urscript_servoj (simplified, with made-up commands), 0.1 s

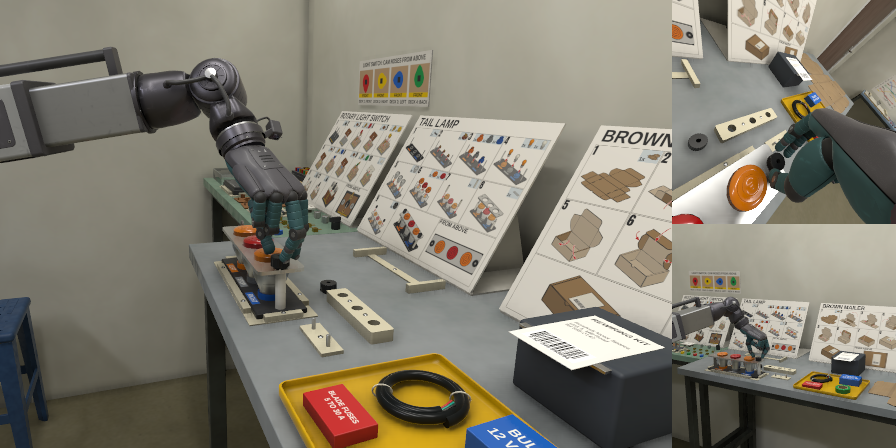R joints 1 100 108 -27 -75 48, 712 -81 95, -1 1 -100, 67 -74 -1, 24, tips 15 28 122, 24 67 123, 7 68 123, -8 29 64, -17 31 56. Torso joints 510. Base. Camera 727 -732 282, 9 97 -23, 100 -9 3
servoj([0.0180, 1.7532, 0.108, -0.4635, -1.3145, 0.8317])
rq_move(188)
set_thumb([0.015, 0.028, 0.122])
set_index([0.024, 0.067, 0.123])
set_middle([0.007, 0.068, 0.123])
set_ring([-0.008, 0.029, 0.064])
set_little([-0.017, 0.031, 0.056])
set_torso([0.510])
set_base([0.000, 0.000, 0.0000])

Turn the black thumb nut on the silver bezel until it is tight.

servoj([0.1004, 1.7589, 0.086, -0.1765, -1.1378, 0.3034])
rq_move(178)
set_thumb([0.014, 0.026, 0.122])
set_index([0.024, 0.069, 0.123])
set_middle([0.007, 0.070, 0.123])
set_ring([-0.008, 0.030, 0.071])
set_little([-0.017, 0.031, 0.061])
set_base([0.000, 0.000, 0.0002])
